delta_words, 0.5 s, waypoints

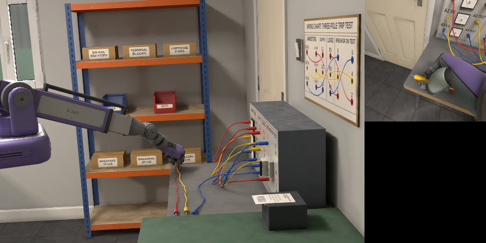R -57 567 2105, -3 87 50, 100 4 0, 0, tips 16 38 122, 16 62 122, 6 35 83, -8 30 75, -18 31 67. Base. Camera 1391, -1 18 98, 100 5 0

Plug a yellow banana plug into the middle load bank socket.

R right 5 up 28 near 15 cw 6t501508497i501493498m501498493r500498493l501500494 B500500500
